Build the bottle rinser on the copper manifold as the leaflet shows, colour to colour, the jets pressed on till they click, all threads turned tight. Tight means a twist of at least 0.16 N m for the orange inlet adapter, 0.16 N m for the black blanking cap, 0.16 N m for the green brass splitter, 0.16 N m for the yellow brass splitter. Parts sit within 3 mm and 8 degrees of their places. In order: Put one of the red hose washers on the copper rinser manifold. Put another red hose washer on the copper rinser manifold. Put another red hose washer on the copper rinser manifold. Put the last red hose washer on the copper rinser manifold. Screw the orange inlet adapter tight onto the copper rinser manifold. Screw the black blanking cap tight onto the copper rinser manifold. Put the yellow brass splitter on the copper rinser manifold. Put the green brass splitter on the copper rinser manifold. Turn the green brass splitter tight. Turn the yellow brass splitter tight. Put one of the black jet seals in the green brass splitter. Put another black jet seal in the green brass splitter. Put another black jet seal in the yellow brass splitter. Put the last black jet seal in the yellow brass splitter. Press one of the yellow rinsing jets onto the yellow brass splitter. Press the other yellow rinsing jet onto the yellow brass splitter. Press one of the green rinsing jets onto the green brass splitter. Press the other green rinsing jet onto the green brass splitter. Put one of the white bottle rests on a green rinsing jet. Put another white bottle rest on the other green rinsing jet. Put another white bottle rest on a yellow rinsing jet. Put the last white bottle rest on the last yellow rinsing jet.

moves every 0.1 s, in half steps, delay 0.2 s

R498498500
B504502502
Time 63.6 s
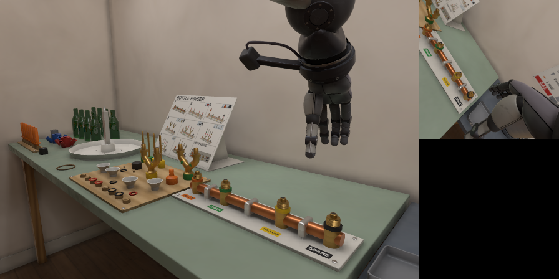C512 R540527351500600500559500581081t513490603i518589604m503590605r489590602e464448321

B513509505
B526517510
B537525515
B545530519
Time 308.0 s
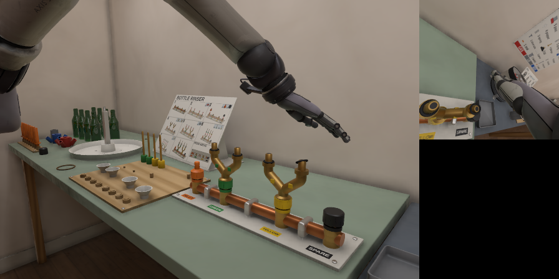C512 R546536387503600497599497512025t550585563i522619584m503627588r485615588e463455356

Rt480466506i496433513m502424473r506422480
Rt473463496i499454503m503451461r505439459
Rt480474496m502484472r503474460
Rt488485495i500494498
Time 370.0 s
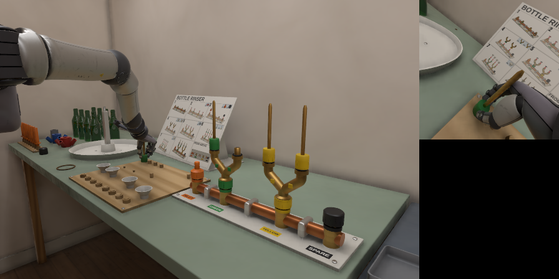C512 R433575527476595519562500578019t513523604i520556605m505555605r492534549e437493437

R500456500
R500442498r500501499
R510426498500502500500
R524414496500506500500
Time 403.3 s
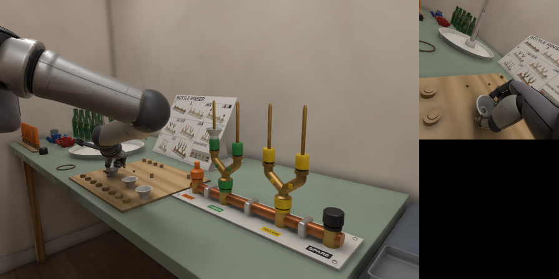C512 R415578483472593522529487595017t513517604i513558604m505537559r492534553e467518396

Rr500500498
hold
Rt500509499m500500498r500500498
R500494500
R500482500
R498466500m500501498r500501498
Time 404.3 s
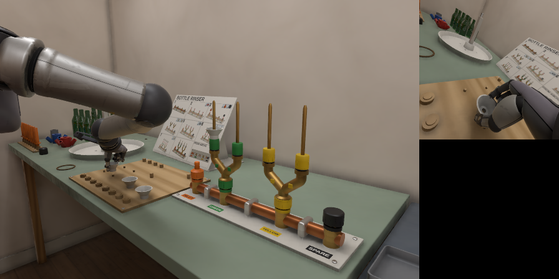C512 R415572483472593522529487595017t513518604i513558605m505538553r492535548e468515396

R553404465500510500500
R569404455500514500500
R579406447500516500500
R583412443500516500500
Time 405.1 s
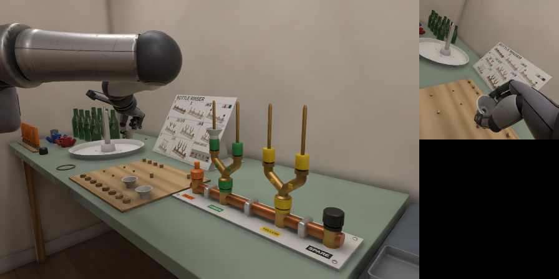C512 R438540468476593526543486589017t513518604i513557605m505538553r491536547e476493374

R593430437498520498500
R595432437500520500500
R595434437500522500500
R599436436500522500500
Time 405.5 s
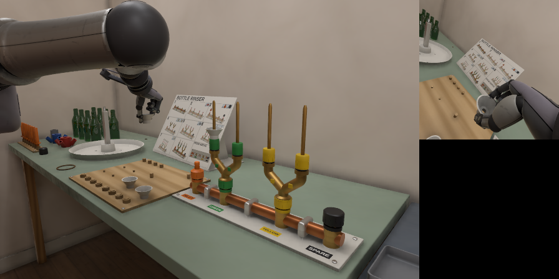C512 R455527457480594529554486583017t513518604i513557605m505538553r491536547e473487355

R599440436498522498500
R599442436498520498500
R601446434498520498500
R603450434500520500500
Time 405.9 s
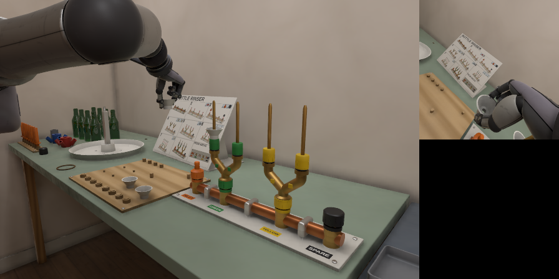C512 R473516446484594531565486575017t513518604i513557605m505538553r491536547e467486340

R605452432500520500500
R605458432500518500500
R607464432500516498500
R605478432500516498500
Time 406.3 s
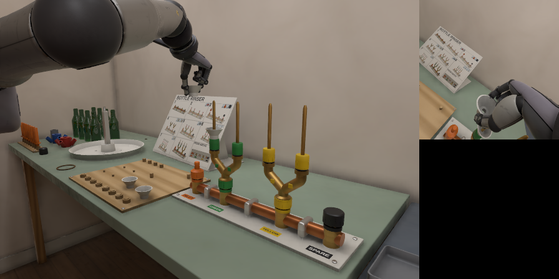C512 R492507433488594533573486567017t513518604i513557605m505538553r491536547e463488333

R603496434498514498500
R585516445498512500500
R557530463
R528530482
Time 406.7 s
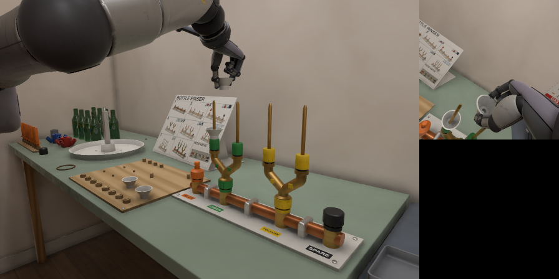C512 R511504421491594534579486560017t513518604i513557605m505538553r491536547e461489330

R510520494500502498500
hold
hold
hold
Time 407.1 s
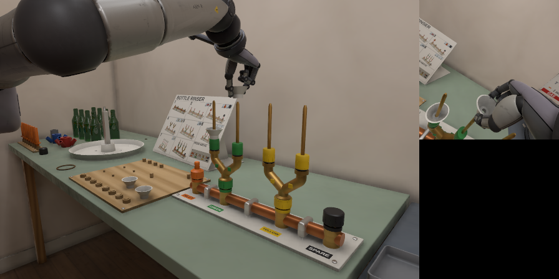C512 R517509417492594534580486558017t513518604i513557605m505538553r491536547e460490329

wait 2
R496498502
R496496504
hold
Rt502509498
hold
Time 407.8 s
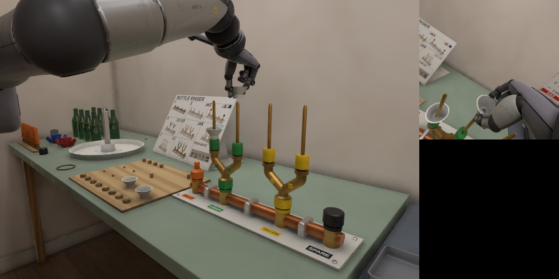C512 R517509417493594534581486558017t513518604i513557605m505538553r491536547e460490329

hold
R498502502508500500500
R498506502514500500500
R498508500514500500500
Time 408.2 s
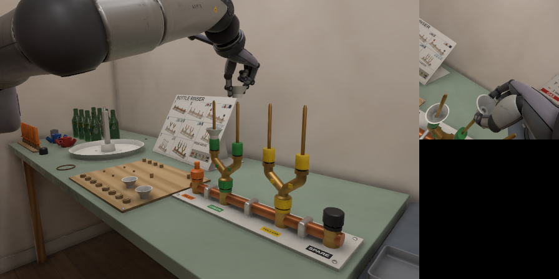C512 R517508418493594534580485558017t514518604i513557605m505538553r491536547e460490329

R500508500t499509499
R498514502
R498520502
R498524502
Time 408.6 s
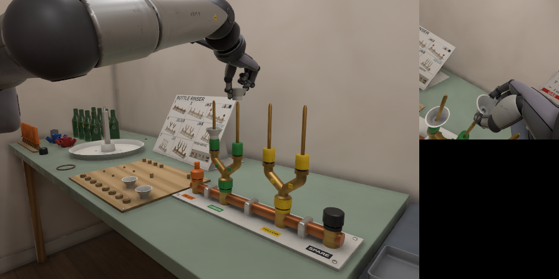C512 R517510418493591541580481556017t514518604i513557605m505538553r491536547e458491327

R498528500
R498542502
R498560502
R498572502
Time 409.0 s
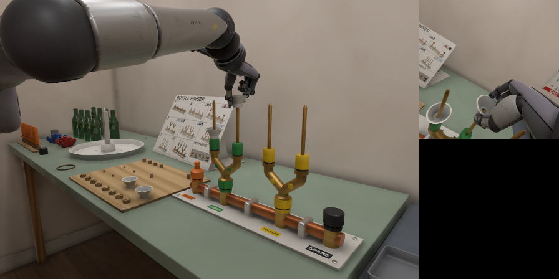C512 R517515418493591541580481556017t513518604i513557605m505538553r491536547e458492327

R498574500
R498568500
R498558502
R500544502
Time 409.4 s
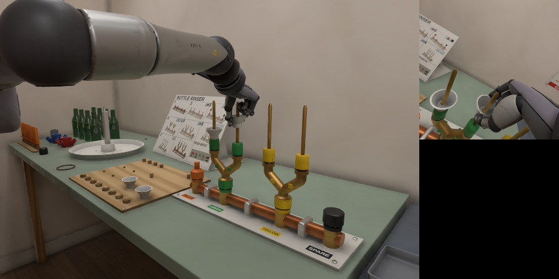C512 R517527418492591541580481556017t513518604i513557605m505538553r491536547e457493326

R500530502
hold
R498506500
hold
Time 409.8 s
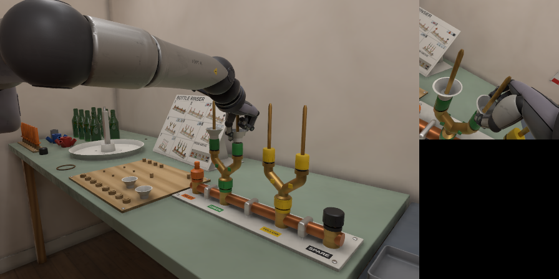C512 R517535418492591541580481556017t513518604i513557605m505538553r491536547e458493327

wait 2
R498498502t500505499i500496499
Rt500499500i500499500
Rt500498500i500501500
Rt500497500i500502500
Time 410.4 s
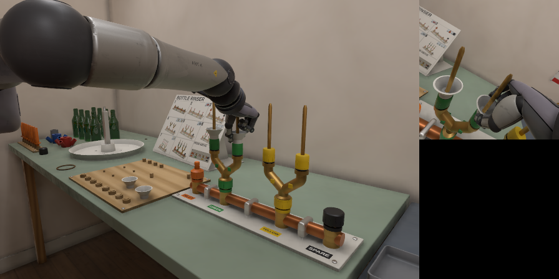C512 R517536418493591541580481556018t513517604i513558605m505538553r491536547e458493327

Rt500497500i500504500
Rt500492500i500509500m500499502r500499502
Rt500489501i500514501m500499506r500499504
Rt500492501m500498506r500500505
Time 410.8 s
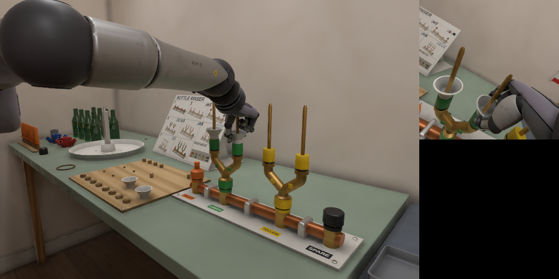C512 R517535418493591541580481556023t513514604i513561605m505538553r491536547e458493327

Rm500499506r500499505
Rt500499500m500500504r500499504
Rm500501503r500499504
hold
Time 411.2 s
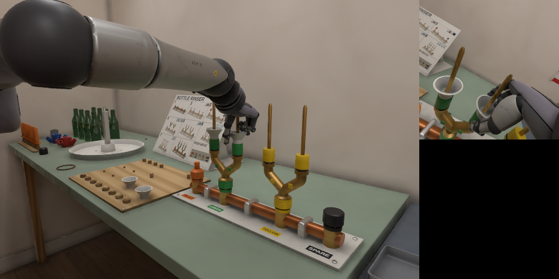C512 R517535418493591541580481556038t513504605i513574606m505536560r492534552e458493327

hold
R498486502
R498470500
R502456496
R508448488
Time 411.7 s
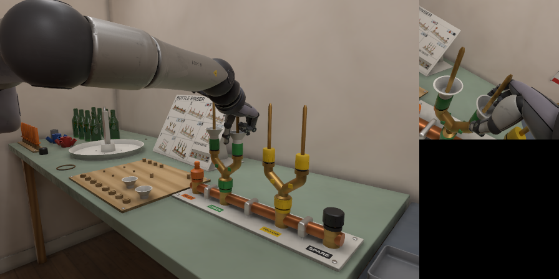C512 R517535418492591541580482556039t513504605i513574606m505537562r492534556e458493327

R522442474
R529438464
R518424474500498500500
R496416498498492500500
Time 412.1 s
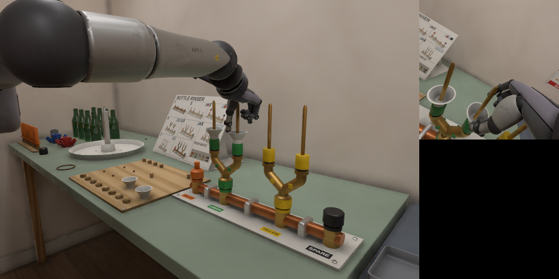C512 R518527416493591541580481556039t513504605i513574606m505537562r492534556e457493326

R459426533498488500500
R429446561498486500500
R407474577498484500500
R397492580498482500500
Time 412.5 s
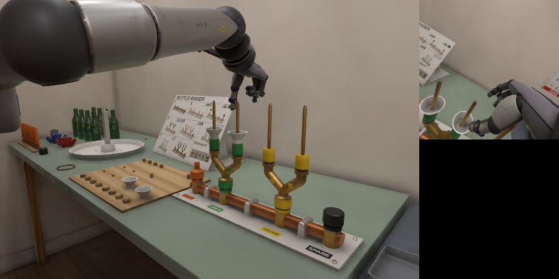C512 R519513414491591540578482559039t513504605i513574606m505537562r492534556e457492326

R393510576498480500500
R391522572498480500500
R391532568498478500500
R391540564498478500500
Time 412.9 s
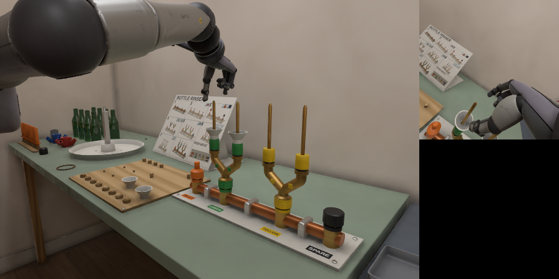C512 R501511428487592537572482568039t513504605i513574606m505537562r492534556e460490329

R393550558498476500500
R393556554498476502500
R395562552498476502500
R397568548498476500500
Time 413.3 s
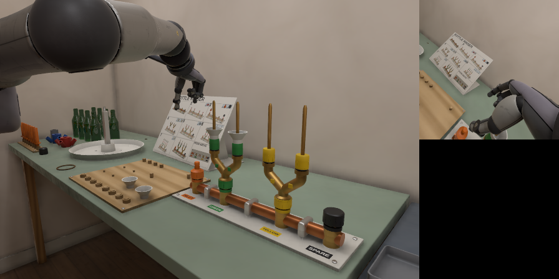C512 R482518439483592534562483577039t513504605i513574606m505537562r492534556e462489333

R401574544498478500500
R403580540498478500500e529508556
R407588537498478500500e531518558
R411592533498478500500
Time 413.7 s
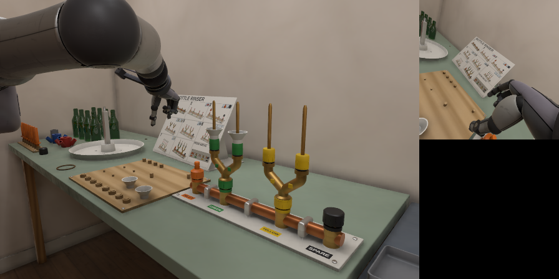C512 R464530448478593530550485585039t513504605i513574606m505537562r492534556e467487340

R418598529498480500500
R424604525498482500500
R436608519500486500500
R450604513500488500500
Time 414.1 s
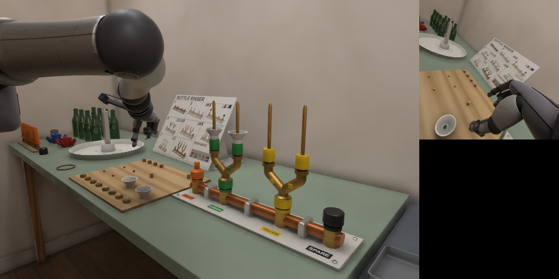C512 R448546454474593525538486591039t513504605i513574606m505537562r492534556e472491352

R466588507500490500500
R482564504
R492536502
hold
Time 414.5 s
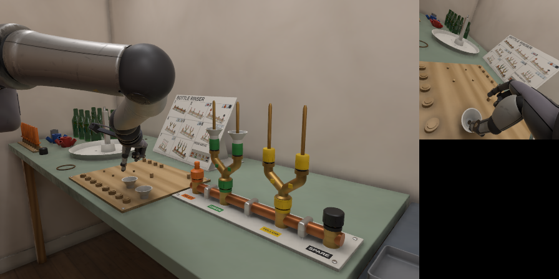C512 R438565456472593522530487594039t513504605i513574606m505537562r492534556e474501361

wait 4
R500500500
hold
hold
R500506500
R500514500
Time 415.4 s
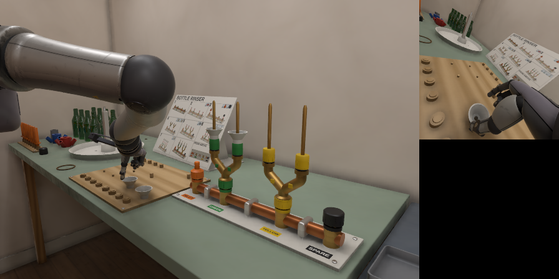C512 R437569457472593522529487595039t513504605i513574606m505537562r492534556e474504362

R498528500
R498538500
R498538500e494530500
R498530500e492530500
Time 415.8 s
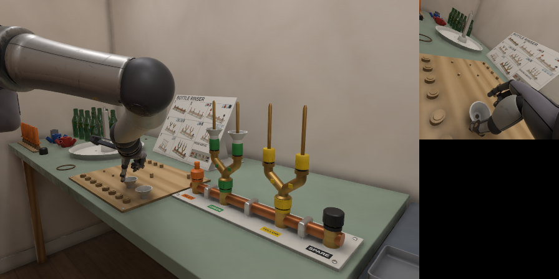C512 R438572456472593522529487595039t513504605i513574606m505537562r492534556e474505363

R498516500500498498500e494520496
hold
hold
R500500502
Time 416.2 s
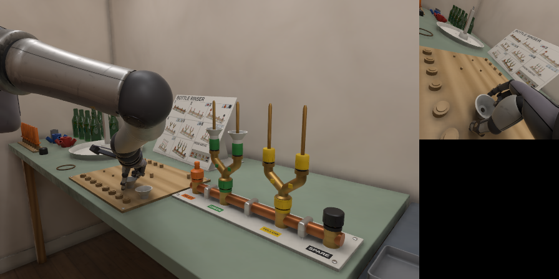C512 R437578456472593522529487595039t513504605i513574606m505537562r492534556e473510363

hold
Rt500503500i500497500
Rt500504500
Ri500496500
Rt500503500i500497500
Rt500503500i500496500
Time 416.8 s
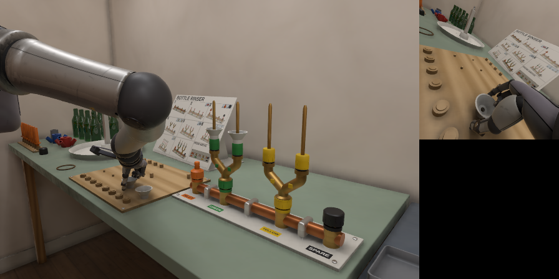C512 R438578456472594522529486595035t513507605i513572606m505537562r492534556e473510362

Rt500503500i500496500
Rt500504500i500496500
Rt500504500i500495500
Rt500504500i500495500
Rt500504500i500494500
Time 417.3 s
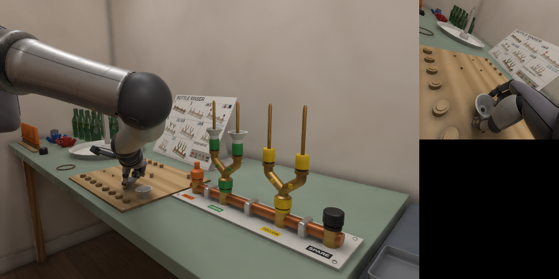C512 R438578456472594522529486595028t513511605i513566606m505537562r492534556e473510363

Rt500504500i500494500
Rt500504500i500494500
Rt500502499i500496499
Rt500507499i500493498m500500499r500500498
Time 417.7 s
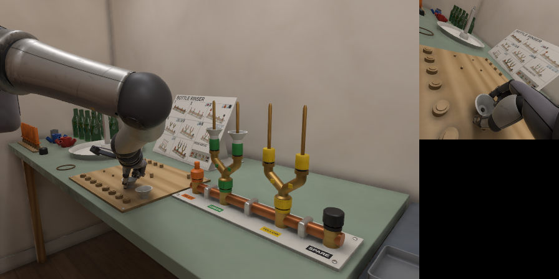C512 R438578456472594522529486595021t513515605i513561606m505537562r492534556e473510362

Rt500511498i501489497m500500497
Rt500511498r500500497
Rt500511498i501490498m500500497
Rt501510498m500500497r500500498
Rr500500498
Rm500500497r500500498
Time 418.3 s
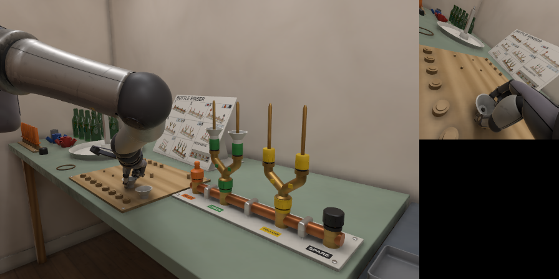C512 R438578456472594522529486595017t513518604i513558605m505537558r492534552e473510362

hold
Rt501509499m500500498r500500498
R498498500m500500498r500501498
R498488500
R498474500
R498458500m500501499r500501498
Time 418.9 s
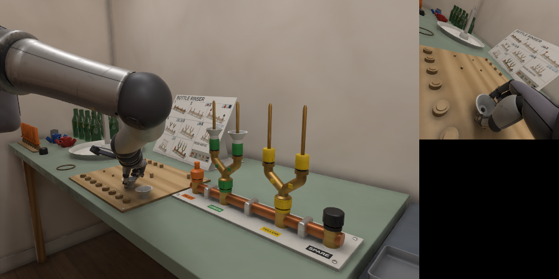C512 R438578456472594522529486595017t513518604i513558605m506537554r492534549e473510362

R500446500500502500500
R508430496500506500500
R518416490500510500500
R534404479500516500500
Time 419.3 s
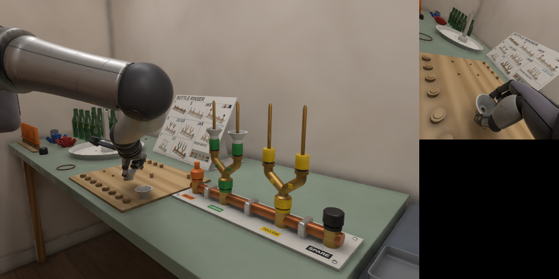C512 R438570456472593522529486595017t513518604i513558605m506538553r492536547e473507361

R549398469500520500500
R561396463500524500500
R569398459498528500500
R573402457498530500500
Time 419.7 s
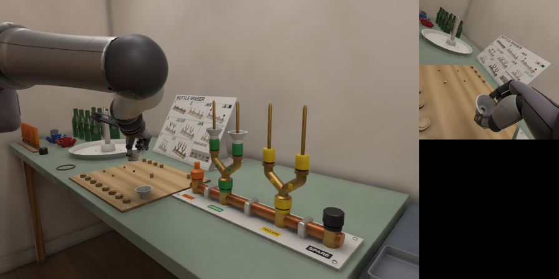C512 R445553452475593525539486591017t513518604i513558605m506538553r492536547e473498353

R577406453500532500500
R579412451500534500500
R583416449500536498500
R587420449500538498500
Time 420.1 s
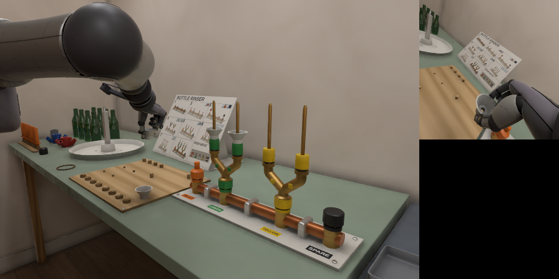C512 R459536444480593529556486582017t513518604i513558605m506538553r492536547e467491339

R589422449500538498500
R591426447500540500500
R593430445498540500500
R595434445498538500500
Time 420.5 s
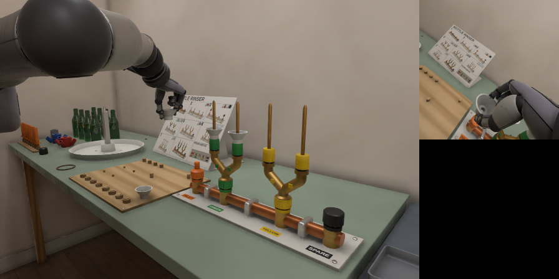C512 R475521435488593533573486567017t513518604i513558605m506538553r492536547e460491330

R597438444498538498500
R599442444500538498500
R601448442500538498500
R603454442500536500500
